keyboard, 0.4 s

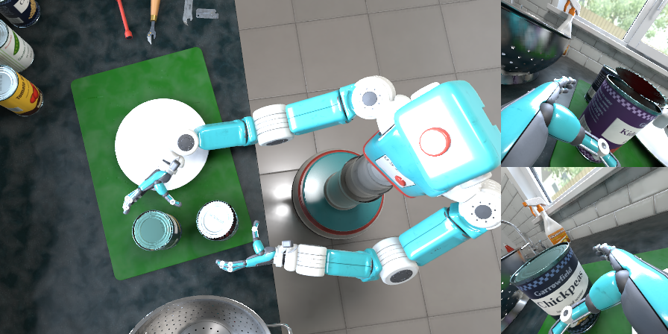R -204 922 61, 13 18 -98, -99 0 -13, 63, tips 10 -25 70, 14 87 70, 2 88 71, -8 88 68, -21 83 55. L -33 925 6, -71 14 69, 70 0 72, 63, tips 10 25 70, 14 -88 70, 3 -88 71, -8 -88 68, -20 -83 55. Camera 1010, 0 99 17, 100 0 0

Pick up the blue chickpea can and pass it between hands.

R> d1 f2 s7 q1 thumb 0 5 4 index 0 -6 6 middle 0 -7 5 ring 0 -6 5 little 2 -4 5 L> a22 f12 w25 thumb 0 -5 5 index 0 7 5 middle 0 7 5 ring 0 6 6 little 1 4 6
